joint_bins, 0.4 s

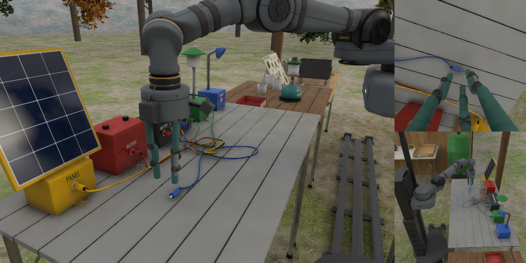R joints -30 -19 74 37 -23 82 -35, 540 462 869, 0 0 -100, -86 51 0, 40. Torso joints 789. Base. Camera 223 951 1195, 42 -83 -36, -89 -45 0

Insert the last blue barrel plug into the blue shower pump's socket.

150 103 125 156 138 98 127 67 128 128 128 128
